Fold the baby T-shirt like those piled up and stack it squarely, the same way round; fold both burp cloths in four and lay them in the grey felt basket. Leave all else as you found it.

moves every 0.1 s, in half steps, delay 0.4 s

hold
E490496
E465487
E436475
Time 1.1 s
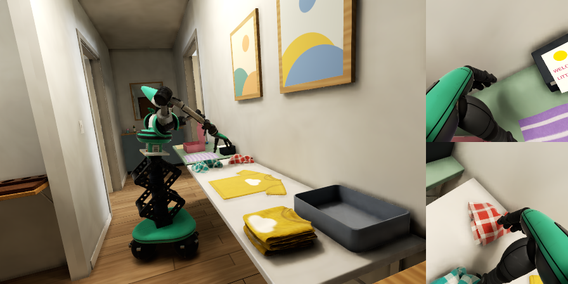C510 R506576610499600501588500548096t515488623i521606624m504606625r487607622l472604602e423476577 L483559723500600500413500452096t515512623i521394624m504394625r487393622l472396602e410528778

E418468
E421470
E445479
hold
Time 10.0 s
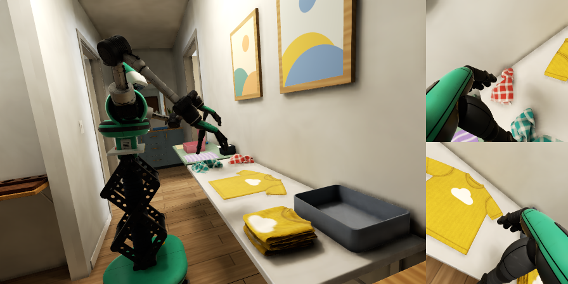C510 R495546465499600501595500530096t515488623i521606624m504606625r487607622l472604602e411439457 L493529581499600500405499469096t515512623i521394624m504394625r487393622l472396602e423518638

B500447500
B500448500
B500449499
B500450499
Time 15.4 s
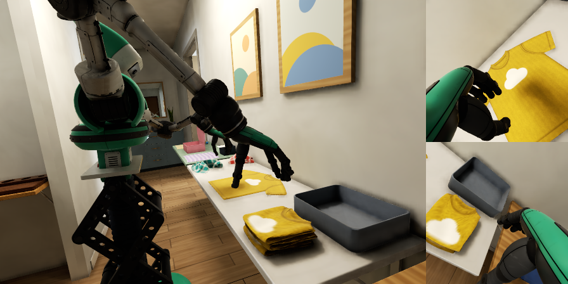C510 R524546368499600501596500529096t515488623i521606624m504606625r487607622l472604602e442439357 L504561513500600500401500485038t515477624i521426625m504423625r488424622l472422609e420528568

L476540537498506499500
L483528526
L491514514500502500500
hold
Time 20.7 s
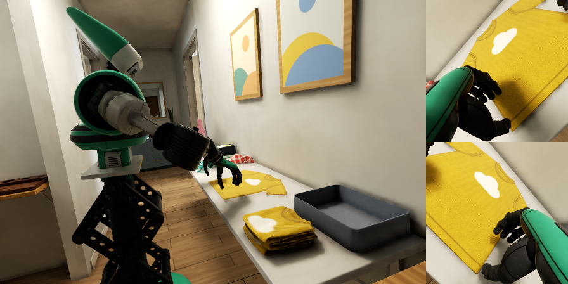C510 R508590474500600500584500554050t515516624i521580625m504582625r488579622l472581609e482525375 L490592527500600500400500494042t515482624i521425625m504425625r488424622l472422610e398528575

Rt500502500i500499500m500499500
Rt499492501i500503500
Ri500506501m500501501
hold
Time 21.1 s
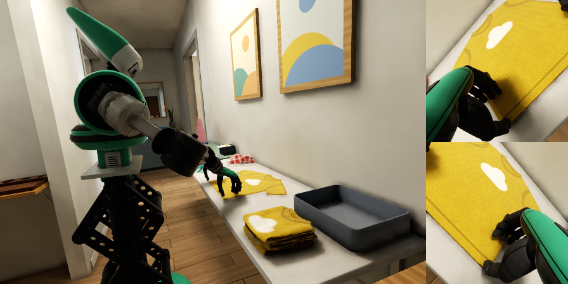C510 R508597474500600500584500554039t515522624i521574625m504577625r488576622l472578609e481529377 L490598527500600500400500494042t515482624i521425625m504425625r488424622l472422610e397530574

R500502500 L500500500
R500504500 L500504500
R498506499 L501506498
R498506499 L501506498
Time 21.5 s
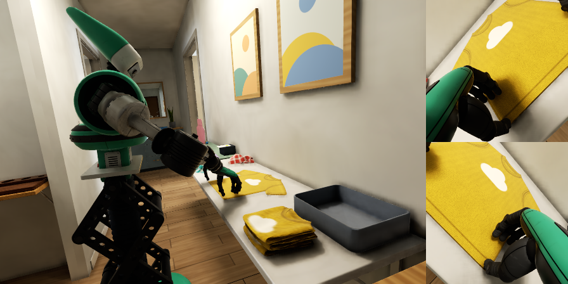C510 R507597474500600500584500554041t515520624i521575625m504576625r488576622l472578609e481529377 L490597527500600500400500494042t515482624i521425625m504425625r488424622l472422610e397530574

R500506500 L498506499
R500506500 L498506499
R500506500 L499506502
R500506500 L500506500
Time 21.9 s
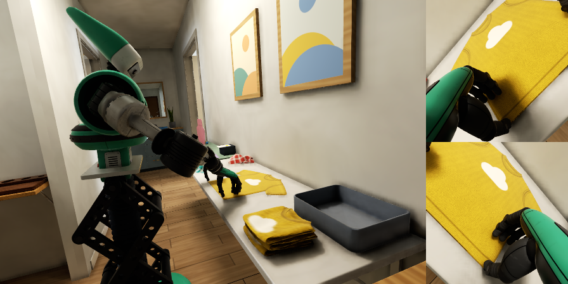C510 R507598474500600500584500554042t515519624i521576626m504576626r488576622l472578609e480529377 L490598526500600500400500494042t515482624i521425625m504425625r488424622l472422610e398530573

R500506500 L500506500
R500506500 L500506500
R500506500 L500506500
R500508500 L500506500
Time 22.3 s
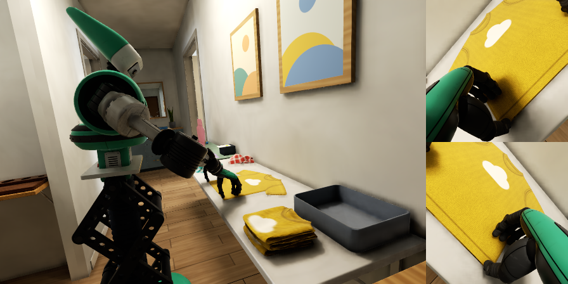C510 R507600474500600500584500554042t515519624i521576626m504576626r488576622l472578609e480530377 L490600527500600500400500494042t515482624i521425625m504425625r488424622l472422610e397531573

L500508500
Rt501500501 Lm500499500
hold
Li500499501
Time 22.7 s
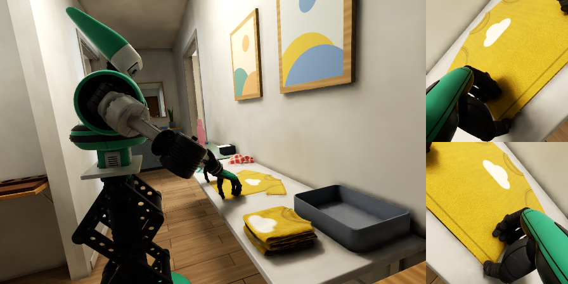C510 R507600474500600500584500554042t514518624i521575625m504575625r488576622l472578609e480530377 L490601526500600500400500494042t515482624i521425625m504425625r488424622l472422610e398531573

Rt502500500 Lm500499501
Lt500500501
Li500498500m500499501
hold
Lm500498501
Rt502500500
Rt503500500
hold
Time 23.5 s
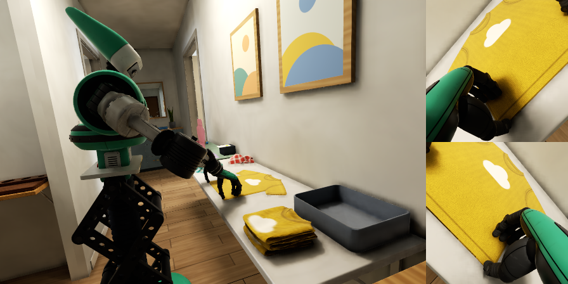C510 R507600474500600500584500554042t514518624i521575625m504575625r488576622l472578609e480530377 L490601526501600500400501494042t515482625i521425625m504425625r488424622l472422610e397532573

Ri501500500 Lt500500499
hold
Rm500501500
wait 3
Li501498501m499497501
Rt500504500i500495500m500496500r500495500l500495500 Lt500496500i500504500m500504500r500505500l500503500
Rl500494500 Li500505500m500505500l500504500
R499506497t500504500i499495500m500495500r500495500l500494500 Li500506500m500505500r500505500
Rt500504500i500495500m500496500r500495500l500494500 L498506499t500497500i500505500m500505500r500505500l500504500
R501506498t500504500i500495500m500496500r500495500l500495500 Lt500497500i500505500m500505500r500505500l500504500
Rt500504500i500494500m500496500r500495500l500495500 Li500506500m500505500r500505500l500505500
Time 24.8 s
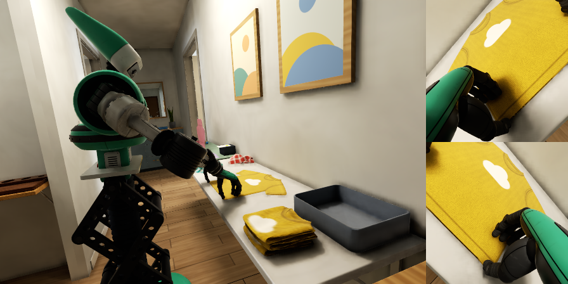C510 R507600474500600500584500554039t515519624i522573625m504574625r488573622l472575609e480530377 L490601526501600500400501494039t515480624i521426626m504427625r488427622l472424610e397532573

Rt500504500i500494500m500496500r500495500l500495500 L497508501t500497500i500506500m500505500r500505500l500505500
Rt500504500i500494500m500496500r500495500l500495500 Lt500497500i500506500m500505500r500505500l500505500
Rt500504500i500494500m500496500r500495500l500495500 Lt500496500i500506500m500505500r500505500l500506500
Rt500505500i500494499m500496500r500495500l500495500 Li500506500m500505500r500505500l500506500
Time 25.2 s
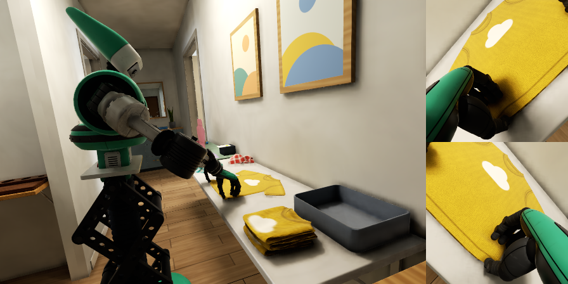C510 R507600474500600501584500554030t515523624i521568626m504568625r488567622l472568609e480530377 L490601526501600500400501494029t515477624i521432626m504433625r488433622l472429610e398532573

Rt500505500i500493499m500496500r500495500l500495500 Lt500496500i500506500m500505500r500505500l500506500
Rt500505500i500494500m500496500r500495500l500495500 Lt500496500i500506500m500505500r500505500l500506500
Rt501505500m500496500r500494500l501495500 L496506501t500496500i500506499m500505500r500505500l501506500
Rt501505500i500495500m500496500r500494500l501495500 Lt500496500i500506499m500505500r500505500l501506500
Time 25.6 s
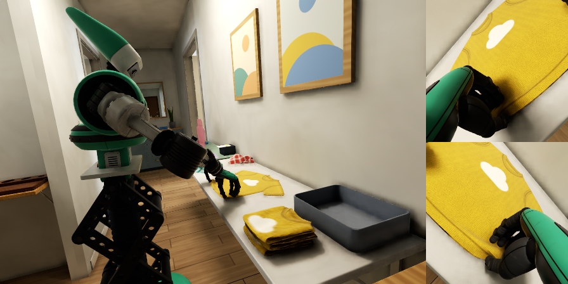C510 R507600474500600501584500554020t515527624i521561626m504563625r488561622l472562609e480530377 L490601526501600500400501494020t515473624i521439626m504439625r488439622l472436610e397532573

Rt501505500i500494499m500496500r500494500l500495500 L498508499t500496500i500506500m500505500r500506500l500506500
Rt500505500i500494499m500496500r500494500l500495500 Lt499495500m500505500r500506500l500506500
Rt500506500i499494499m500496500l500496500 Lt499495500i500505499m500505500r500505500l500505499
Rt500506500m500496500 Lt500494500m500505500
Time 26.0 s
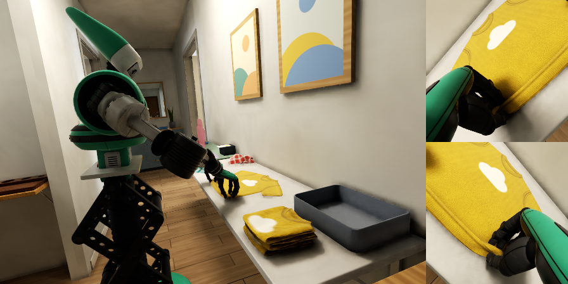C510 R507600474500600501584500554010t515532624i521555626m504558625r488554622l472555609e480530377 L490601526501600500400501494009t515469624i521446625m504445625r488445622l472443610e397531573

R501508498t500503500m500495500 Lt500493500
Rt500502499m500495500 L497508501t501486495i499507497m500503498
R501508498i500497499m500494499 L497508501t503471488i498515493m501508496
R501506498t501516495i499492497m500497498 Lt505459478i497523488m502512493
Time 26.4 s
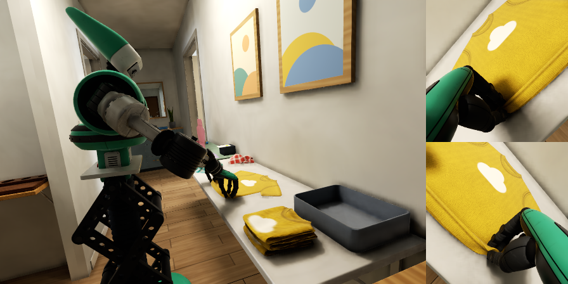C510 R507600474500600501584500554002t515535625i521551626m504554625r488548622l472550609e480530377 L490601526501600500400501494001t515466625i521450625m504450625r488452622l472450609e398532573

Rt503531488i498485494m500494496
Rt506543478i498479489m501491493
Rt506543477i496479489m501489493
Ri494481490m501489494 L499506502i497524488
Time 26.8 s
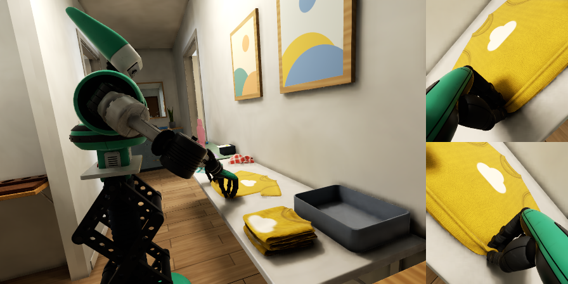C510 R507600474500600501584500554001t515534625i521550625m504550626r488547622l472549609e480530377 L490601526501600500400501494000t515464625i520450625m504451625r488453622l472451609e398532573

R501506496i496478489
R501508496
Ri497477488
R503506497
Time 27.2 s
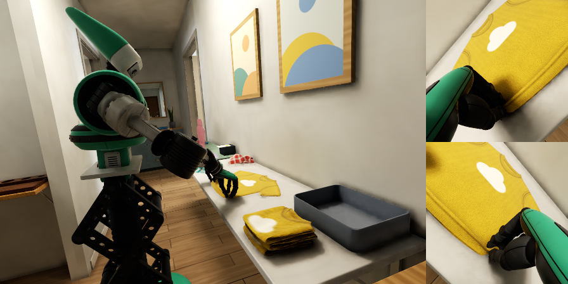C510 R507600474500600501584500554000t513539624i522550626m503552625r488547622l472549609e480530377 L490601526501600500400501494000t515463625i521450626m502453625r488453622l472451609e398532573

L499508502
hold
R501508496
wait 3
R503506497 L499506502
hold
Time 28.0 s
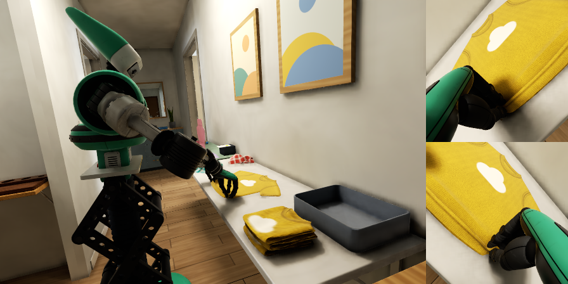C510 R507600474500600501584500554000t513539624i522550626m503552625r488547622l472549609e480530377 L490601526500600500400500494000t515463625i522450626m502453625r488453622l472451609e398532573

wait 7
R503498497 L499496502
R505486497 L501486503
R506470500 L505470504
R508456500 L507456504
R506452502 L506450502
R506452500 L504452501
R504452499 L506452502
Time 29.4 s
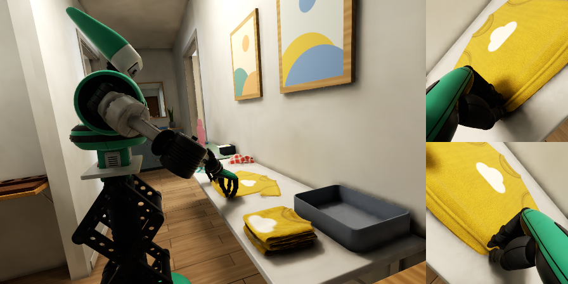C510 R508599474500600500584500554000t513539624i522550626m503552625r488547622l472549609e480530377 L490599526500600500400500494000t515463625i522450626m502453624r488453622l472451609e397531573

R504452501 L505452504
R502454501e513478500 L501452503
R500454500 L500452500
R500452500497500501500 L500454500501500503500
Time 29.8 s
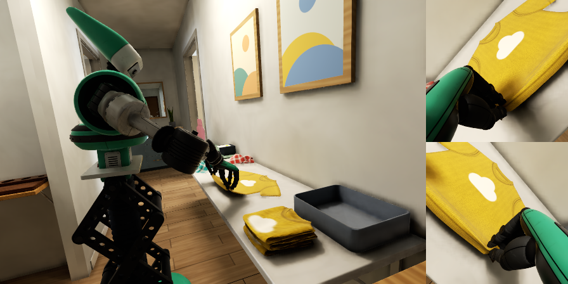C510 R509589474500600500584500554000t513539624i522550626m503552625r488547622l472549609e482526376 L491589527500600500400500494000t515463625i522450626m502453624r488453622l472451609e398528575

R500452500 L500452500
R500452500497502503500 L500452500499500504500
R500452500 L500452500499500504500
R498452499497500503500 L499452502501500504500
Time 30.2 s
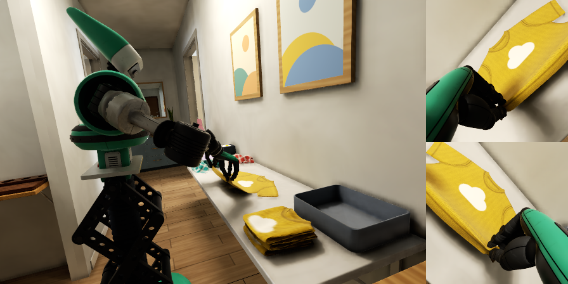C510 R510579474500600500584500554000t513539624i522550626m503552625r488547622l472549609e484522375 L492579527500600500400500494000t515463625i522450626m502453624r488453622l472451609e399525577

R498454499496500505500 L498454499500500506500e513482504
R498462499 L498462499
R498472499497500501500 L498472499499500504500
R498486499 L498486499
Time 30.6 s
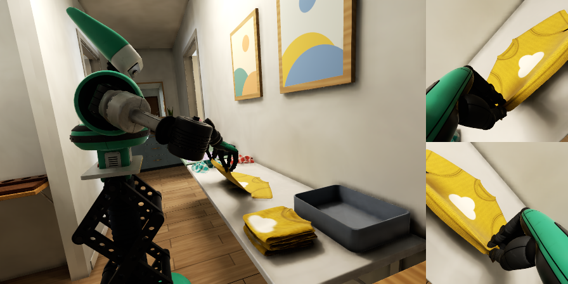C510 R510569474499600499585502553000t513539624i522550626m503552625r488547622l472549609e486519375 L492568527498600500400498493000t515463625i522450626m502453624r488453622l472451609e400522578

hold
hold
hold
hold
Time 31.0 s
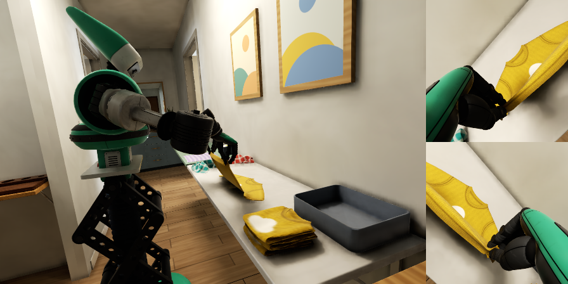C510 R509560474496600497585505553000t513540624i522550626m503552625r488547622l472549609e487515376 L491560527495600500400495493000t515463625i522450626m502453624r488453622l472451609e402519579

hold
R500488500499500502500 L500490500
R498476499 L500476500
R498464499499500502500 L498462499501500503500
R498454499499500504500 L498454499501500504500
R496448501498498506500 L497450497501500504500
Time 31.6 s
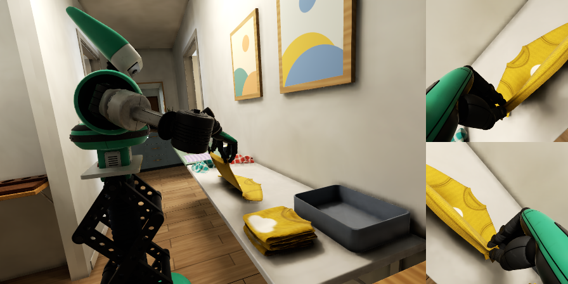C510 R509560474496600496585505553000t513540624i522550626m503552625r488547622l472549609e487515376 L491560527494600499400494493000t515463625i522450626m502453624r488453622l472451609e403519579

R494448500e512474508 L495450496501500504500
R494450498497500503500 L494448498501500504500
R494450498496500505500 L494450498498500506500
R494448500498500506500 L494448498498500506500
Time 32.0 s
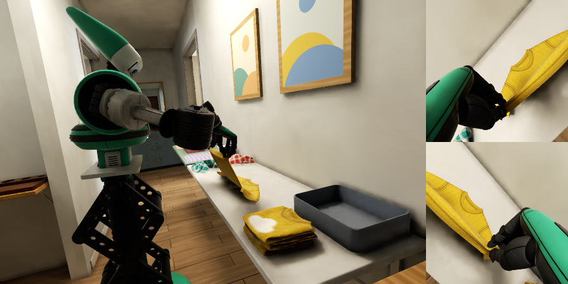C510 R509552474494600496585507553000t513540624i522550626m503552625r488547622l472549609e488513377 L491552527493600500400493493000t515463625i522450626m502453624r488453622l472451609e405517579

R492450498498500506500 L494450498500500506500
R492450498496500505500 L495450496501500504500
R490450497496500505500 L491452495500500506500
R489450496496500505500 L489452496500500506500e521478498
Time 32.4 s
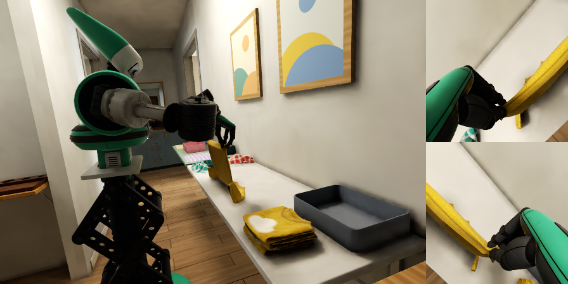C510 R507541474491599494584510553000t513540624i522550626m503552625r488547622l472549609e491508379 L490541526490599500401490493000t515463625i522450626m502453624r488453622l472451609e409515579

R489450496496500507500 L489450496500500506500
R487450496496500507500 L487450496500500508500
R485452495496500507500 L485452495500500508500
R485452495496500507500e507470513 L485452495500500508500e521472498
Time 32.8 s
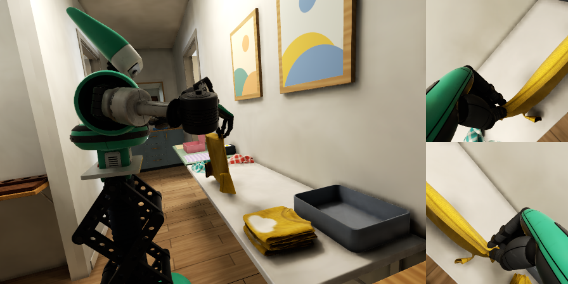C510 R505530473487599492583515553000t513540624i522550626m503552625r488547622l472549609e493504381 L488531526486599499401486493000t515463625i522450626m502453624r488453622l472451609e414512578

R485452495496500507500e506460508 L485452495500500508500e516460501
R487462496496500505500e503462505 L487462496500500508500e512464502
R489474496497500503500e501472503 L489472496e506474500
R494486498e499486502 L494486498e502486501
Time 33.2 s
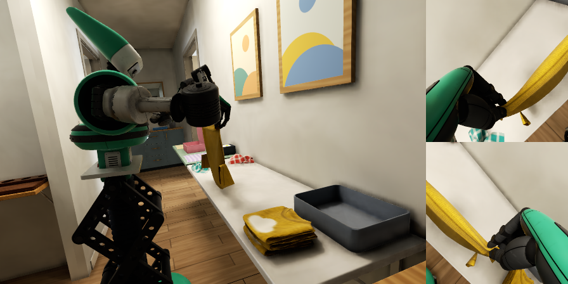C510 R502520472483598490583520553000t513540624i522550626m503552625r488547622l472549609e494499384 L485520525481598499402481493000t515463625i522450626m502453624r488453622l472451609e419508578

L498496499499500502500
L500500500
R500500500
hold
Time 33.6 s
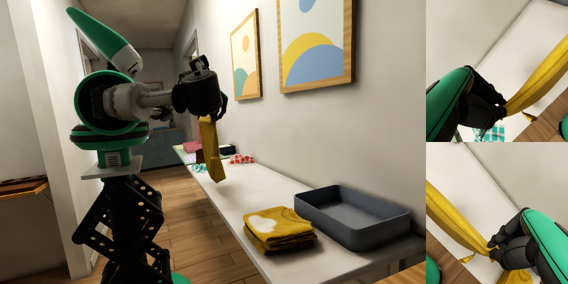C510 R499512471479597487582525552000t513540624i522550626m503552625r488547622l472549609e495491386 L482512524476597499403476493000t515463625i522450626m502453624r488453622l472451609e421501578

hold
hold
hold
hold
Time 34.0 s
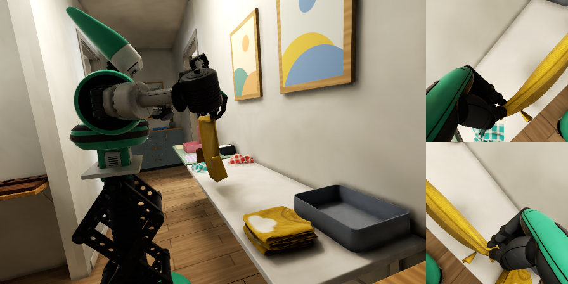C510 R499511471479597487582525552000t513540624i522550626m503552625r488547622l472549609e495491386 L482511524475597499403475493000t515463625i522450626m502453624r488453622l472451609e421500578

hold
hold
hold
hold
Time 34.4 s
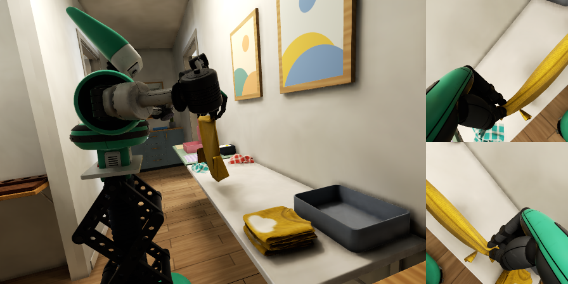C510 R499511471479597487582525552000t513540624i522550626m503552625r488547622l472549609e495491386 L482511524475597499403475493000t515463625i522450626m502453624r488453622l472451609e421500578

R500500500 L500502500
R502508501 L502510501
R504520501 L504518501e487496507
R508530500 L508528502500502500500e482492509
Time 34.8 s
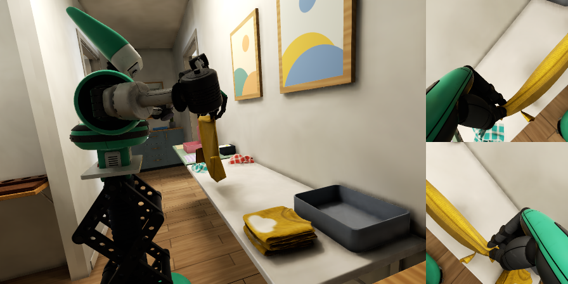C510 R499511471479597487582525552000t513540624i522550626m503552625r488547622l472549609e495491386 L482511524475597499403475493000t515463625i522450626m502453624r488453622l472451609e421500578

R514536502 L511536504e486502506
R518536503 L517536505
R523532507 L522532509
R527530508 L526532510
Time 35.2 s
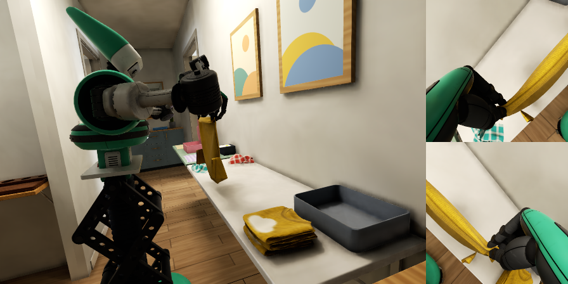C510 R499513472479597487582525552000t513540624i522550626m503552625r488547622l472549609e495492385 L482513524475597499403475493000t515463625i522450626m502453624r488453622l472451609e420500578

R531528510 L530530511
R532528510 L534528511
R534528511 L534526511
R534526511 L532526510
